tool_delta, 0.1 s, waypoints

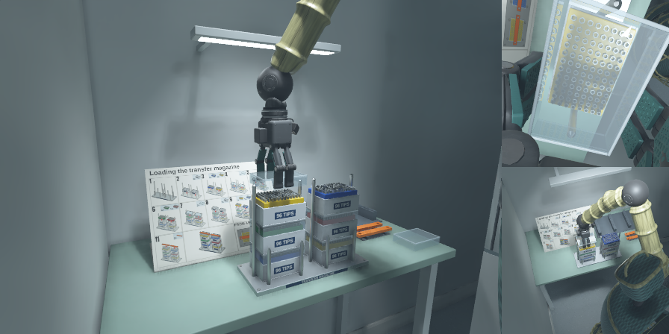R 59 158 679, 1 100 1, 41 0 -91, 81. Base. Camera 423, 0 18 98, 100 0 0

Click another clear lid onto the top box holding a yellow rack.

R500500538500500500488 B500500500
